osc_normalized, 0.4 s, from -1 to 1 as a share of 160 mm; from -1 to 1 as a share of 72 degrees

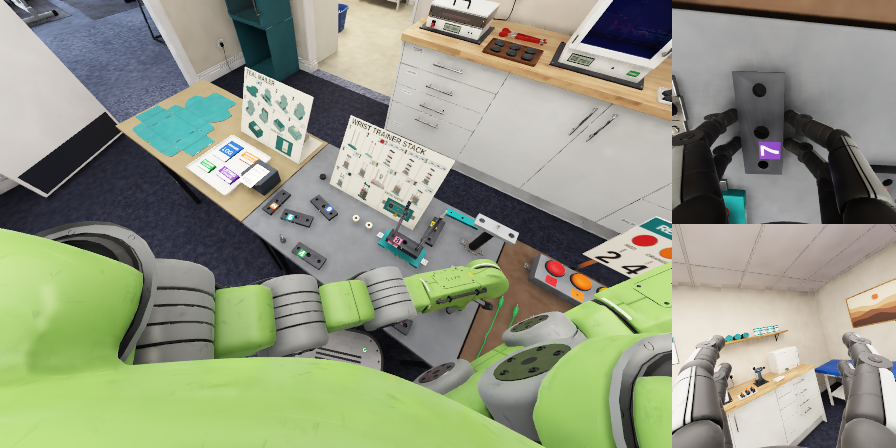R 422 -742 651, 40 -84 37, -84 -50 -21, 126, tips 18 -74 147, 18 74 147, -18 74 147, -18 -74 147. L 326 -316 15, 1 -1 -100, -93 38 -1, 48, tips 18 7 146, 18 -58 146, -18 -58 146, -18 7 146. Base. Camera 98 9 806, 49 10 -86, 19 -98 0

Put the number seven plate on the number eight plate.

[0.000, 0.000, 0.000, 0.000, 0.000, 0.000, -1.00, 0.000, 0.000, 0.000, 0.000, 0.000, 0.000, 0.000, 0.000, 0.000, 0.000, 0.000, 0.000, 0.000, 0.000, 0.000, 0.000, 0.000, 0.000, 0.55, 0.000, -0.162, -0.115, 0.000, 0.312, -0.056, 0.000, 0.311, -0.056, 0.000, -0.226, -0.176, 0.000, 0.000, 0.000]
